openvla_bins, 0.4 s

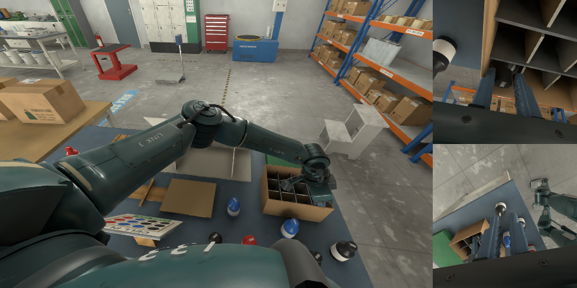R 439 154 224, 0 73 68, -39 63 -67, 13. L 338 184 525, 44 71 55, 16 -66 73, 27. Base. Head 23 43. Camera 586, 0 -73 -68

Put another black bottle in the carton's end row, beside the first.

128 128 128 128 128 128 29 121 103 107 128 128 128 62 128 128 128 128 128
